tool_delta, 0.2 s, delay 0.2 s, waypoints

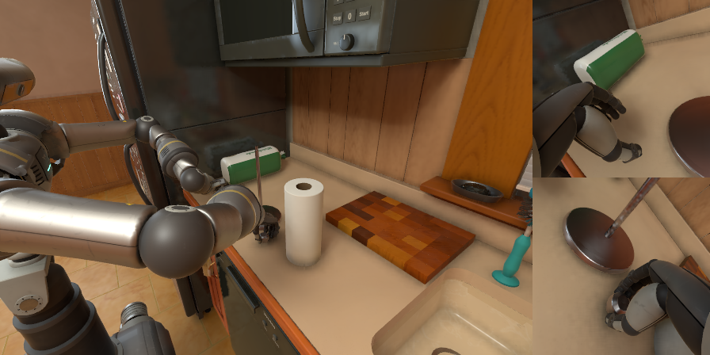R -39 514 639, 0 100 0, 54 0 84, 26, tips 13 21 104, 18 59 105, 3 60 105, -10 54 102, -23 55 92. L -161 462 801, 35 92 17, -3 19 -98, 46, tips 13 -10 105, 18 -68 106, 3 -69 105, -10 -69 102, -23 -71 91. Camera 1440, -2 43 90, 100 6 0

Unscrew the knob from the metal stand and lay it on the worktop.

R499500500500500500502t499499500i500501500m500501500r500501500l500501500 L500500501500500501501t500500500m500500500r500499500l499499501
